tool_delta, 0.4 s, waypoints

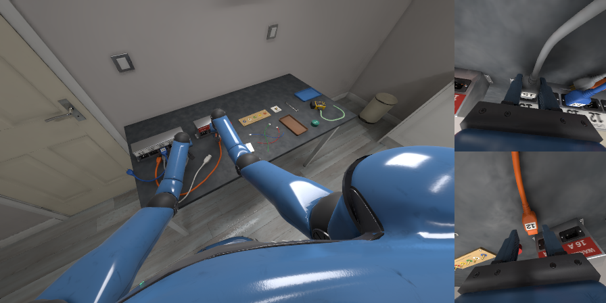R -57 713 662, -5 94 33, -99 0 -17, 49. L -270 737 571, -25 86 45, -88 0 -48, 33. Camera 779, 0 81 59, 100 0 0

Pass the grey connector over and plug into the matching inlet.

R500500500499500501500 L491500505501499501467
